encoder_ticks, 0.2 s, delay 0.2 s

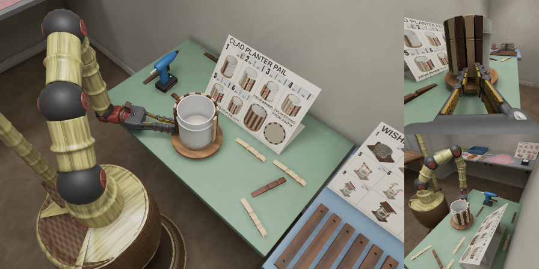R joints -52 40 24 118 -69 89 2, 418 74 70, 52 -86 -1, -86 -52 0, 18. Torso joints 123. Base. Camera 23 -472 1001, 40 38 -83, 69 -72 0
1459,2498,2320,3391,1259,3059,2068,18,123,0,0,2048

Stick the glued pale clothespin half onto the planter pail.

1459,2498,2322,3394,1253,3057,2072,33,123,0,0,2048
